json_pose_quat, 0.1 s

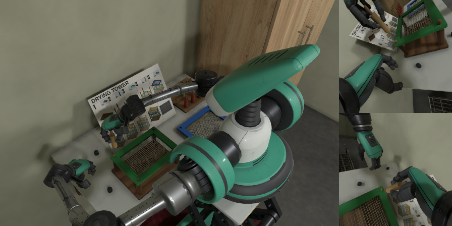R 450 233 227, -1 0 -100, 80 61 0, 14, tips 15 33 124, 24 61 125, 6 63 125, -11 42 56, -22 42 51. L 438 391 121, 4 -4 -100, -43 90 -5, 47, tips 14 -16 124, 23 -78 125, 6 -78 125, -10 -40 66, -22 -39 59. Base. Camera -228 598 1139, 49 -50 -71, -70 -71 2
{"right": {"position": [0.450, 0.233, 0.227], "rotation": [0.003, -0.444, -0.896, 0.000], "gripper": 0.014, "thumb": [0.015, 0.033, 0.124], "index": [0.024, 0.061, 0.125], "middle": [0.006, 0.063, 0.125], "ring": [-0.011, 0.042, 0.056], "little": [-0.022, 0.042, 0.051]}, "left": {"position": [0.438, 0.391, 0.121], "rotation": [0.017, -0.221, 0.975, -0.023], "gripper": 0.047, "thumb": [0.014, -0.016, 0.124], "index": [0.023, -0.078, 0.125], "middle": [0.006, -0.078, 0.125], "ring": [-0.010, -0.040, 0.066], "little": [-0.022, -0.039, 0.059]}, "base": [0.000, 0.000, 0.000]}

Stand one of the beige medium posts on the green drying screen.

{"right": {"position": [0.447, 0.245, 0.213], "rotation": [0.003, -0.445, -0.896, -0.004], "gripper": 0.000, "thumb": [0.016, 0.047, 0.120], "index": [0.022, 0.054, 0.122], "middle": [0.006, 0.056, 0.122], "little": [-0.021, 0.041, 0.051]}, "left": {"position": [0.438, 0.390, 0.121], "gripper": 0.048, "thumb": [0.015, -0.015, 0.124], "middle": [0.006, -0.079, 0.125], "little": [-0.021, -0.039, 0.059]}}
